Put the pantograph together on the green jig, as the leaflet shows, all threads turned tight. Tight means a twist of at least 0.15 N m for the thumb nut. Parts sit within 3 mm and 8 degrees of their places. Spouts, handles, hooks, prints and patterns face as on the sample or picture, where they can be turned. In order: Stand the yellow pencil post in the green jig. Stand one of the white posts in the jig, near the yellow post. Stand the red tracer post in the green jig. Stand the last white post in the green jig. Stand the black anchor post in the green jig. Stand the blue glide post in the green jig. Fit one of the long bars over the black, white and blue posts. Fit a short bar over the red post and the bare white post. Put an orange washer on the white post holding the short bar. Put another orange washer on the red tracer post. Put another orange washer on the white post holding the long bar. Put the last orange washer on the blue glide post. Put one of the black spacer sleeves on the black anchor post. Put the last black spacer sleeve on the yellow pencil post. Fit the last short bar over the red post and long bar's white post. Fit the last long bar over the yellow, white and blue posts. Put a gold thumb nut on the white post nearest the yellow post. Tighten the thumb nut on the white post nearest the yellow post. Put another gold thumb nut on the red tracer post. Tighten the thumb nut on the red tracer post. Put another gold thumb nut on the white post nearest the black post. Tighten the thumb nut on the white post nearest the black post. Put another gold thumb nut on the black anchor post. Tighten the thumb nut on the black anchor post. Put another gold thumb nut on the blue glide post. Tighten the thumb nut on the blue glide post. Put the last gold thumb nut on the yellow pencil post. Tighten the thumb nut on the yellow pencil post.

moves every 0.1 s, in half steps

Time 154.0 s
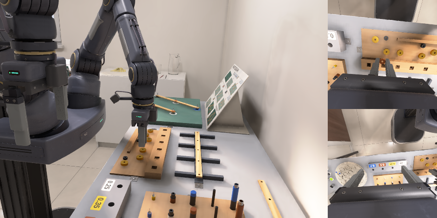C518 R446546353500600500513500599110e385457392 L487588428500600500512500599017e461475478

L545492601e526482573
L547498601
L547498599
L545500601
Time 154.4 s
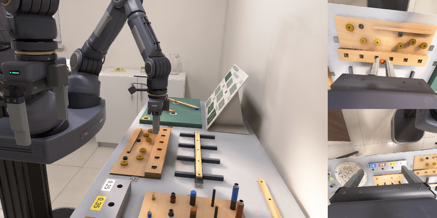C518 R446546353500600500513500599110e385457392 L498587450500600500512500599017e466472493

L545500603
L545498601
L547498601
L545500601
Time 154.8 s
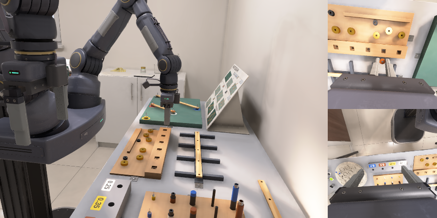C518 R446546353500600500514500599110e385457392 L508587473500600500512500599017e468471508

L545500599
L547498603
L547498601
L545498599
